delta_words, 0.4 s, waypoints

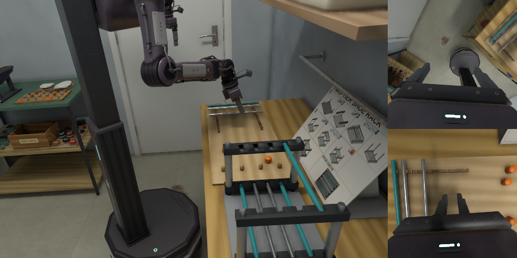R 168 540 1100, 34 94 3, 7 1 -100, 23. L -149 301 1467, 0 100 0, 56 0 -83, 110. Base. Camera 634, -4 49 87, 100 8 0

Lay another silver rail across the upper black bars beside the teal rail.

R left 12 down 32 away 98 cw 3 L away 1 B500500500
